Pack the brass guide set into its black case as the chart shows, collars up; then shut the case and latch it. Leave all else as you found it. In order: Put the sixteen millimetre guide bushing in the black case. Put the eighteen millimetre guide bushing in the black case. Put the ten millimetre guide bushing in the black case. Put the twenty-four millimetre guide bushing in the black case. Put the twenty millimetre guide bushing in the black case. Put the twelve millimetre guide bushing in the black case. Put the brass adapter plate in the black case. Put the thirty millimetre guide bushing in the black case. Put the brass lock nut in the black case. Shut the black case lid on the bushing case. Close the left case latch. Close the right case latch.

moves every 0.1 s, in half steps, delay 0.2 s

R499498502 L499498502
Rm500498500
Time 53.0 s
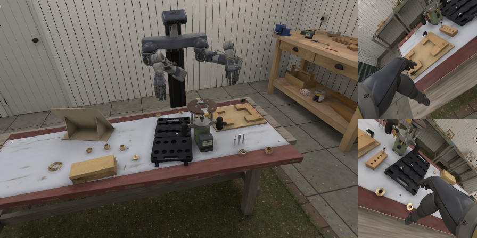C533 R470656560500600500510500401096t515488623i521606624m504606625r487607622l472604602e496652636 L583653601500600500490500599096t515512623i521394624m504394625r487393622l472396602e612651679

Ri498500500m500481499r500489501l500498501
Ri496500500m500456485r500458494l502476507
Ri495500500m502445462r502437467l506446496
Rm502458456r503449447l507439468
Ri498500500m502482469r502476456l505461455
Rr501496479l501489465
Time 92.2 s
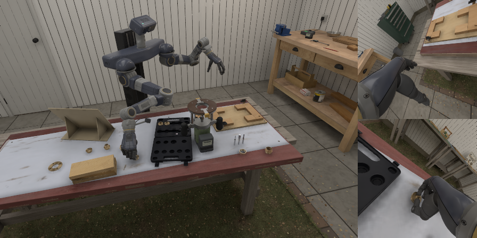C533 R437693452501600492510492401001t518534603i519557605m507544571r490540563l479539557e474652544 L564653642500600500418500557096t515512623i521394624m504394625r487393622l472396602e524651715

Rt501506499i501493498m500500497r500500497l500500498
Ri501492497m500500497l500500498
R497502500t501506498i501491497m500500497r500501497l500501498
Rt501507497m500500497l500501498
hold
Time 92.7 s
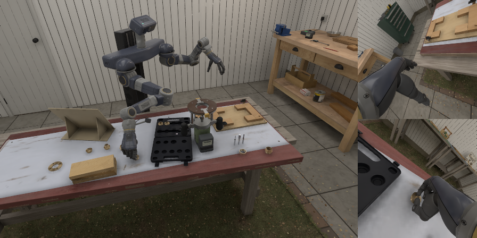C533 R437693452501600492510492401000t518536605i519556607m507544566r490540559l479540553e474651544 L564653642500600500418500557096t515512623i521394624m504394625r487393622l472396602e524651715

hold
R499482502i502491495m500501499r500501499l500501499
R501460506
R506436528
R513428557501496498500r499502499e524464530
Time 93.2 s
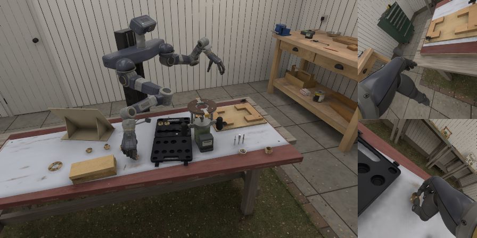C533 R437691452501600493510493401000t518535605i519556607m507544563r490541557l478541551e474651544 L564653642500600500418500557096t515512623i521394624m504394625r487393622l472396602e524651715

R522446590502488494500e531468551
R529476616502484491500e530484571
R531494626503482490500e530498586
R534500629505482491500e524502594
R544500623504482493500e518502608
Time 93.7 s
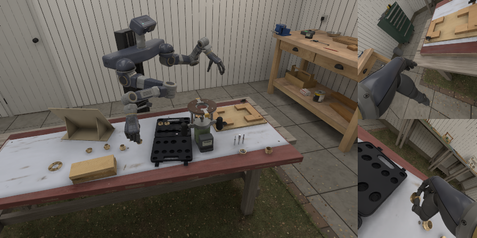C533 R442678471505600493517492402000t518535605i519556607m507545563r490543556l478542551e481644555 L564653642500600500418500557096t515512623i521394624m504394625r487393622l472396602e524651715

R557502616505482494500e509500618
R578502600506482492500e500500627
R597502584505482491500e486502628
R608500570504482493500e476502625
R612500563504484493500e467502607
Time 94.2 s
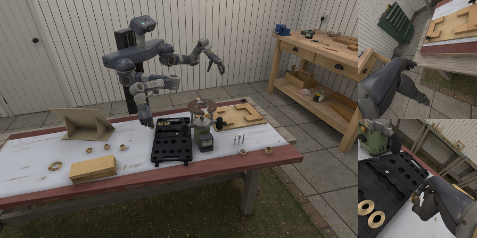C533 R458678502513599497532493406000t518535605i519556607m507545563r490543556l478542551e485645586 L564654642500600500418500557096t515512623i521394624m504394625r487393622l472396602e524651715

R608502557505482491500e469498586
R600504551503482490500e471500567
R581506540504488493500e475504552
R554510529e478510539
R526508516e487506523
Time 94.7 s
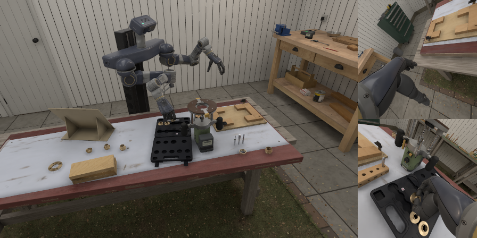C533 R488678519520598503547493412000t518535605i519556607m507545563r490543556l478542551e477645613 L564654642500600500418500557096t515512623i521394624m504394625r487393622l472396602e524651715

R506504505e495502509
R498500499498500499500e499500502
hold
hold
R495516496497500503500
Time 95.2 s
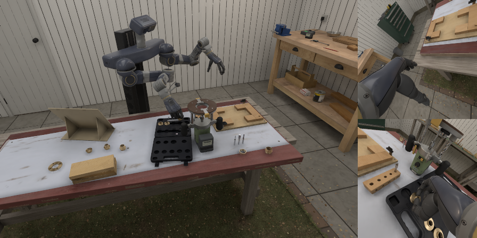C533 R495680524521598504548493413000t518535605i519556607m507545563r490543556l478542551e474646618 L564653642500600500418500557096t515512623i521394624m504394625r487393622l472396602e524651715

R495532493498500506500
R495532496499500504500
R495522496499500502500t500507498i501491494
R494512498
R494504498
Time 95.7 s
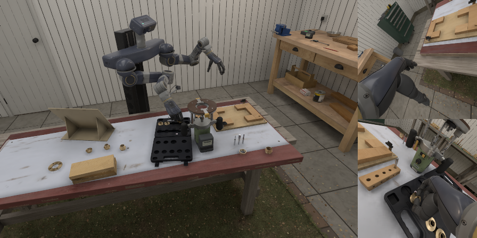C533 R495685523519598502549493413000t518535605i519556607m507545563r490543556l478542551e473650618 L564653642500600500418500557096t515512623i521394624m504394625r487393622l472396602e524651715

R493502496
R493502496497500503500
R497504500493500515500
R503508503487500523500
R505510504487500523500
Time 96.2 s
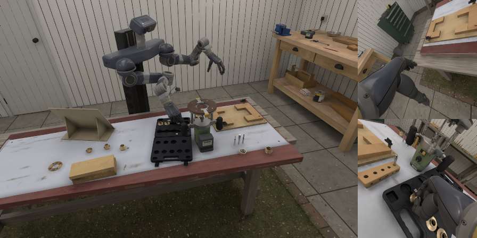C533 R494687522518598501549493413000t517535606i519555607m507545563r490543556l478542551e472652618 L564653642500600500418500557096t515512623i521394624m504394625r487393622l472396602e524651715

R505512504488500518500e483510517
R502516501494500511500e490508510
R500522500
R499522502
hold
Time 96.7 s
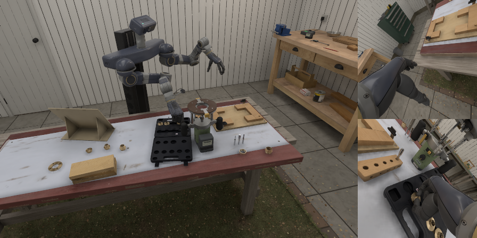C533 R494689522501600491550492414000t517535605i519555606m507545563r490543556l478542551e468655622 L563653642500600500418500557096t515512623i521394624m504394625r487393622l472396602e524651715

R497510500t501508497i501492497
R497504500
R497502500
hold
hold
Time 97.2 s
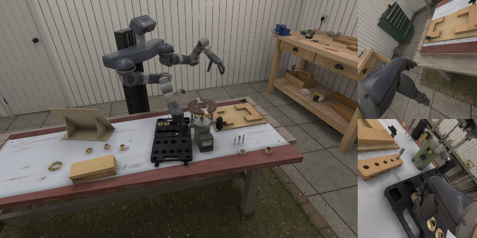C533 R494689522500600491550492414000t517535605i519556607m507545563r490543556l478542551e468655622 L564654642500600500418500557096t515512623i521394624m504394625r487393622l472396602e524651715

R497502500t501504498i501496498
Rt500500499i500499500
R497500500t500498500i500501500
R497496500t500497501i500503500
R498480499t500495502i500504500
R495462493t500492502i499510500m500499503r500499502l500499501
R476448470501504498500t499487501i498516500m500499507r501497503l501498505
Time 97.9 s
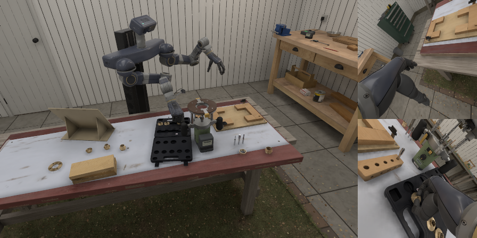C533 R495688522500600492550493414005t517532606i519559607m507545563r490543556l478542551e468654622 L564653642500600500418500557096t515512623i521394624m504394625r487393622l472396602e524651715

R454444439501508498500m500498507r500499505l500499504e551458441
R436462411501512498500m499499507r500499503l501498504e558460413
R424484394501516498500t499498499m499500505r500501505l501499505e554474389
R418498389501516498500t500500499r500499505e544482376
R415500392501516498500r500499505e531486370
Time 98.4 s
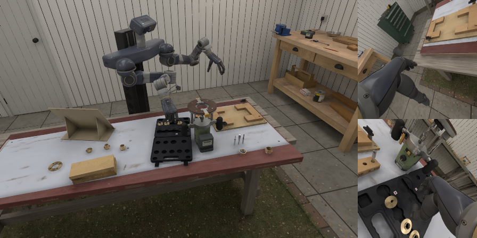C533 R484677508500600492544493410024t516519607i517574607m506543572r490541561l478539556e478647610 L564653642500600500418500557096t515512623i521394624m504394625r487393622l472396602e524651715

R407500401501516498500r500500502e518486373
R395500414501518498500r500500501e506488379
R381498434501518498500e495488385
R372500455500516500500e488490397
R365500470500516500500e478490397
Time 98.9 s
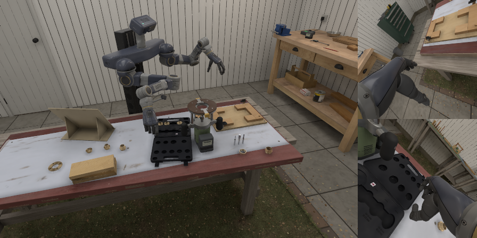C533 R459677481500600495529495404025t516520606i517575607m506544574r490540566l479539559e485642576 L564653642500600500418500557096t515512623i521394624m504394625r487393622l472396602e524651715

R364500477501516498500e469490395
R370502479501518498500e460490397
R381506481501518498500
R410514486500512500500
R439522492
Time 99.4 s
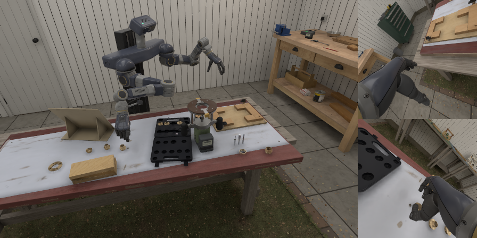C533 R421678473501600496512496401025t516520606i517575607m506544574r490540566l479539559e476639542 L563653642500600500418500557096t515512623i521394624m504394625r487393622l472396602e524651715

R470516496
R490506500
hold
hold
hold
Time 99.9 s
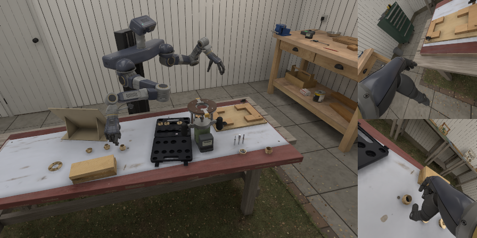C533 R413681472500600496510496401025t516520606i517575607m506544574r490540566l479539559e472640536 L564653642500600500418500557096t515512623i521394624m504394625r487393622l472396602e524651715

hold
hold
R499500502
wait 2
R507518501t500502500i500497500
R513534500i500498500
R512538502i500498500e509514518
R507534501t500502500i500498500
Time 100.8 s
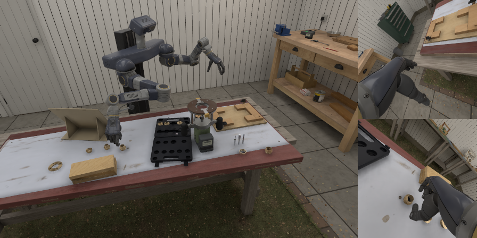C533 R414685472500600496510496401023t517521606i517573607m506544574r490540566l479539559e473643538 L564653642500600500418500557096t515512623i521394624m504394625r487393622l472396602e524651715

R502528501t500501500i500499500
R499522502t500502500i500497500
R497512500t500499500i500500501
Rt500499500
Rt500499500
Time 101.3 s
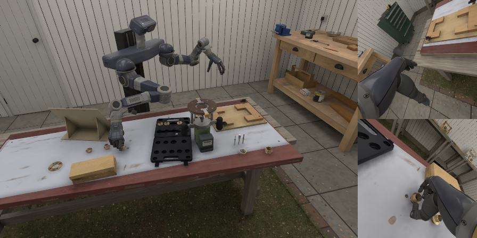C533 R415692472500600496510496401019t516523606i517570607m506544574r490540566l479539559e473645540 L564653642500600500418500557096t515512623i521394624m504394625r487393622l472396602e524651715

Ri500501500
Rt501504500i501495500
Rt501505500
Ri501495500
Rt500503500i500495500
Ri500495500
Rt500502500i500495500
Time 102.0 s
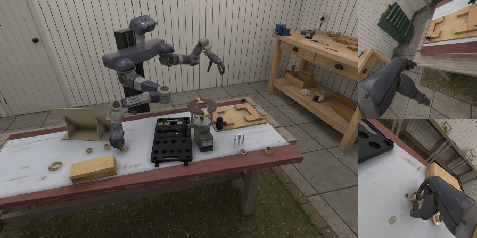C533 R415692472500600496510496401014t517526606i518566608m506544574r490540566l479539559e473646540 L564653642500600500418500557096t515512623i521394624m504394625r487393622l472396602e524651715

Rt500499500i500498499
Rt500503498i501496497m500500499r500500498l500501499
Rt501507497i502493496m500500497r500500497l500500497
Rt501508497i502492496
Rt501509497i502490496m500500497r500500497l501500497
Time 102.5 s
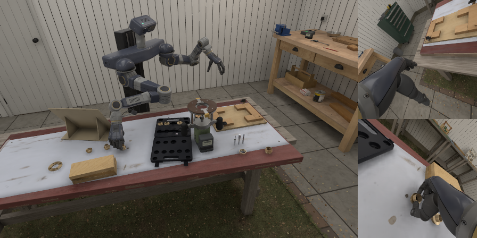C533 R415692472500600496510496401011t517528606i518563607m506543573r490540565l479539559e473646540 L564653642500600500418500557096t515512623i521394624m504394625r487393622l472396602e524651715

Ri501490496m501500497r500500497
Rt500507497i501491496m501500497l501501498
R500500500t500504498i500493497m500500497r500500497l500500498
Rt500503499i501494498m500500497l500500498
Rm500500497r500501497l500500498
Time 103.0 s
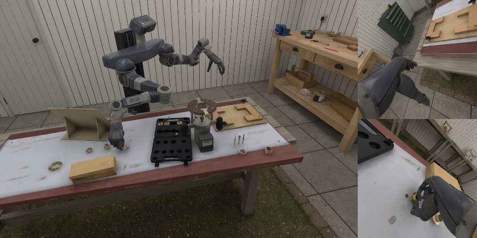C533 R415692472500600496510496401010t518529607i518563608m507544568r490540560l479540554e473646540 L564653642500600500418500557096t515512623i521394624m504394625r487393622l472396602e524651715

Rt500503498i501494498l500501498
R497490500m500501498
R496472502r499501499l500501499
R509452508i501494497l500501499
R535436521501502498500m500501499r499501499e525464533
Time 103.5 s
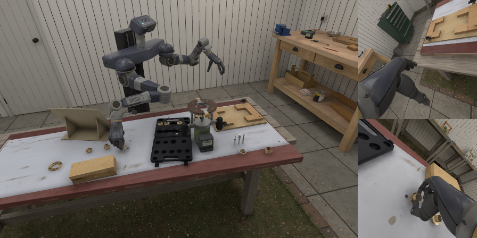C533 R415690472500600496510496401010t518529607i518563609m507544564r490541557l479540552e473645540 L564653642500600500418500557096t515512623i521394624m504394625r487393622l472396602e524651715

R566440536501502493500i501493497r500501499e542464565
R592464549500504490500t500504498e548476599
R607486556502506488500r500501499e547488623
R613494558501506486500
R611496560501506486500t500505497i501492496
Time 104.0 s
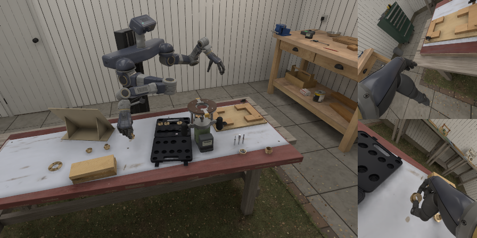C533 R432678481505600496508495400010t518529607i518563608m507545563r490542556l478541551e481638553 L564653642500600500418500557096t515512623i521394624m504394625r487393622l472396602e524651715

R610496558502506488500t500506497i502491496
R608498557502506488500t500507496i502490495e494500634
R602500555501506486500t500508496i502489495e484496618
R587504545502504488500e479502589
R566510533e481510564
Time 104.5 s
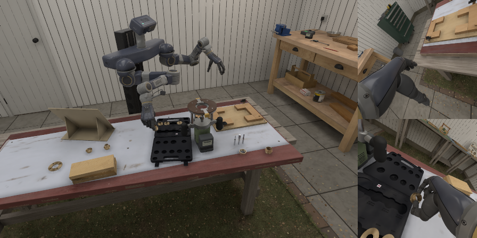C533 R463677497517598496501496400010t518529607i518563608m507545563r490543556l478541551e485638590 L564653642500600500418500557096t515512623i521394624m504394625r487393622l472396602e524651715

R540510520500500497500e485510537
R515504507t500505497i501492496l500501500e495504516
R500500500t499503498i500494498
hold
Rr500500501
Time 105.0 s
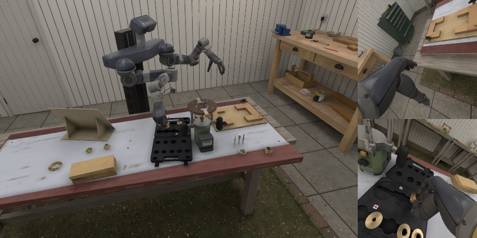C533 R476678503521598495500495400010t518529607i518563608m507545563r490543556l478542551e481640606 L564653642500600500418500557096t515512623i521394624m504394625r487393622l472396602e524651715

R496510499i501494497l501499501
R494528498
R494536498
R496528499r500500499
R496516499500500500500
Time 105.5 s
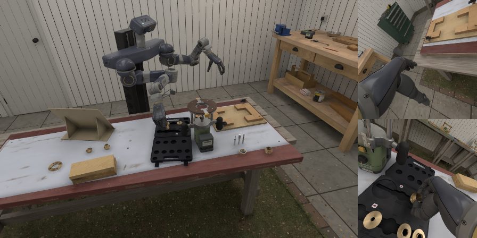C533 R476682503521598496500496400010t517529607i518563609m507545563r490543557l478541551e481642605 L564653642500600500418500557096t515512623i521394624m504394625r487393622l472396602e524651715

R494508501l500501499
R493504499
R493502499500500503500
R496502499501500511500
R503506500501500521500
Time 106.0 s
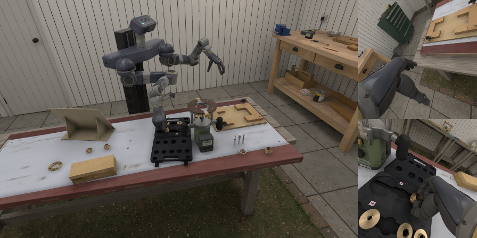C533 R475686503521598496500496400010t517529607i518563609m507545563r490543556l478542551e480645605 L564653642500600500418500557096t515512623i521394624m504394625r487393622l472396602e524651715

R506508499500500526500
R504510501498500524500t500504498i501493497e493512512
R503510500499500517500e496504505
Re499502502
Rt500504497
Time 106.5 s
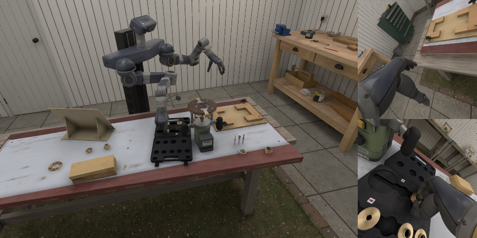C533 R475689503500600496501496400010t517529607i518563609m507545563r490543556l478542551e479647607 L564654642500600500418500557096t515512623i521394624m504394625r487393622l472396602e524651715

Ri502492496
Rt500505497
Rt500502499i501496498
R497498500t499500500i499500500
R497496500t500498500i499502500
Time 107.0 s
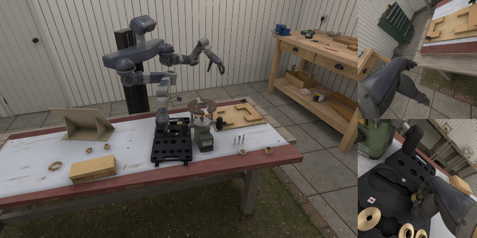C533 R475689503500600496500496400010t517529607i518563608m507545563r490543556l478542551e479647607 L564653642500600500418500557096t515512623i521394624m504394625r487393622l472396602e524651715

Rt499497500i499503500
R498488499t500495501i500503500
R497474500t499493500i499508499m500499503r500499502l500499501
R480460502500504500500m500499506r500497503l501497503
R451452504500510500500r500498506l500499504
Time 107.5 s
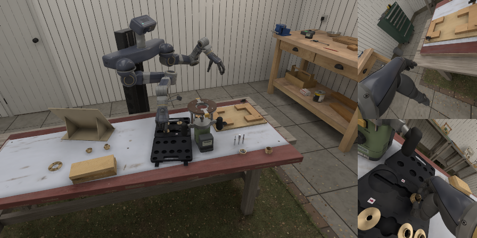C533 R475686503500600496501496400018t517524607i517568609m507545564r490542556l478542551e479646607 L564653642500600500418500557096t515512623i521394624m504394625r487393622l472396602e524651715

R420458510500518500500m500500506r500499504l501498504e505478497
R392478515500530500500m500499505l501499506e504484495
R376492515500538500500m500499505r500500502
R371498516500540500500r500500502l500500503
R372500509502538501500r500500502
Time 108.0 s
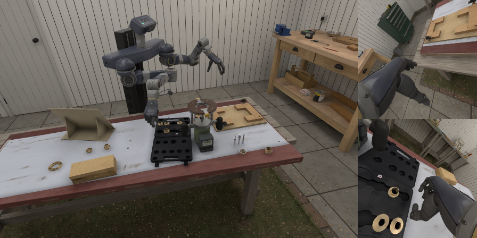C533 R456678505499600496483496402023t516520607i516574608m507544572r490540562l479539557e480641607 L564654642500600500418500557096t515512623i521394624m504394625r487393622l472396602e524651715

R371502493502538501500r500500502l500500501e523492421
R376502471500540500500r500500502e524486388
R385500448500540500500r500500502e516490361
R393500428499538502500e500494351
R398500419499536502500e484496352
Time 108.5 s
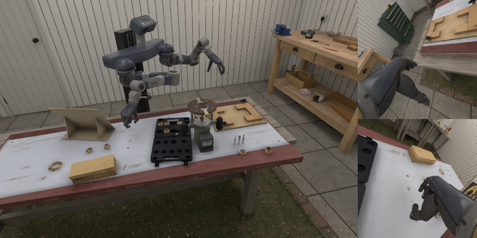C533 R422678503498600496448496415023t516520607i516574608m507543574r490540565l479539560e485640589 L564653642500600500418500557096t515512623i521394624m504394625r487393622l472396602e524651715

R404502419500538500500e469500361
R410504424500542500500e459506379
R425510437499534502500e461514412
R447520454e470512442
R469520475e483514470
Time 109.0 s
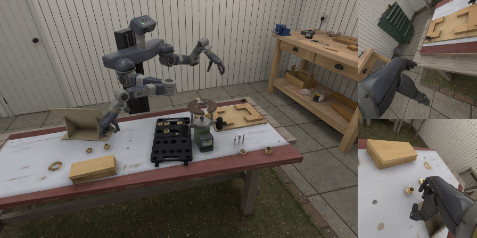C533 R397678483497600498421496439023t516520607i516574608m507543574r490540566l479539560e480639550 L564653642500600500418500557096t515512623i521394624m504394625r487393622l472396602e524651715

R489510491e495506491
Re500504503
hold
hold
hold
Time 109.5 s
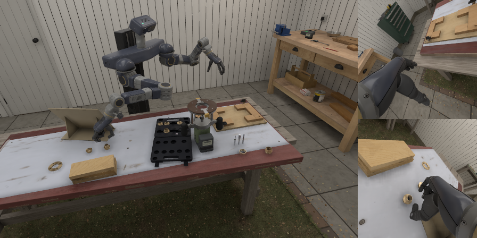C533 R391681478496600498419495441023t516520607i516574608m507543574r490540566l479539560e475641541 L564653642500600500418500557096t515512623i521394624m504394625r487393622l472396602e524651715

R501518493t500502499i500499499
R503534487t501505499i501496499m500500499r500500499l500500499
R503538487t500501500i500499500m499500500r500500501l501500500
R500534490t501504499i501496499m500500499r500500499l500500499
R498528496t500501500i500499500m500500501r500500501l501500500e500514503
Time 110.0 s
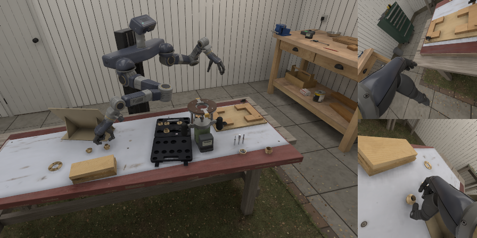C533 R392686476496600498419496441019t517523606i517571607m506543574r490540565l479539559e475643541 L564653642500600500418500557096t515512623i521394624m504394625r487393622l472396602e524651715

R497522500i500497500m500501500r500500499e502510504
Ri500500501m500500501r500500501l500500501e503502503
R500502500t500502500i500497500m500500499r500500499l500500499
Rt500499500i500501500m500500501r500500501l499500500
Rt500499500m500500501
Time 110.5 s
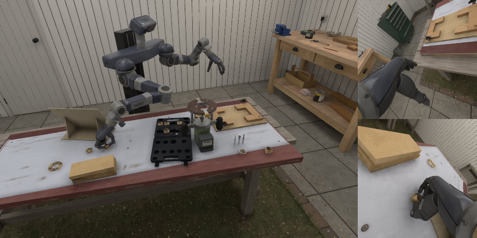C533 R392692475496600498419495441017t517525606i517569607m506544574r490540566l479539560e474647541 L564653642500600500418500557096t515512623i521394624m504394625r487393622l472396602e524651715

Rt501503500i501496500m500500501l500500501
Rl501500500
Rt501504500m500500499
Rt500503500i500496500
Ri500496500
Rt500502500i500496500
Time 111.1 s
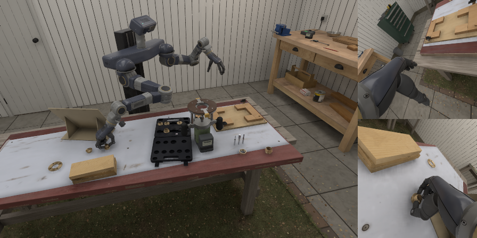C533 R392692475496600498419495441011t518528606i518564607m506543574r490540566l479539559e474646542 L564653642500600500418500557096t515512623i521394624m504394625r487393622l472396602e524651715

Rt500503500i500498500
Rt500501499r500500499
Rt501503498i501496498m500500498r500500497l500501498
Rt501506497i502493496m500500497l500500497
Ri501493496m500500497r500500497
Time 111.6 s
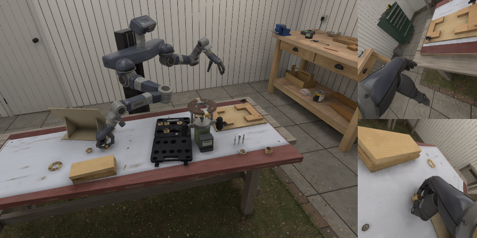C533 R392692475496600498419495441007t517530606i518562608m506543574r490540566l479539559e474646541 L564653642500600500418500557096t515512623i521394624m504394625r487393622l472396602e524651715

Rt500508497i501491496m500500497r500500497l501500498
Rt500505498i501493497m500500497r500500497l501501498
Rt500503499i501495498m500500497r500500497l501501498
Rm500500497r500500497l500500498
R497498500m500500497l500500498
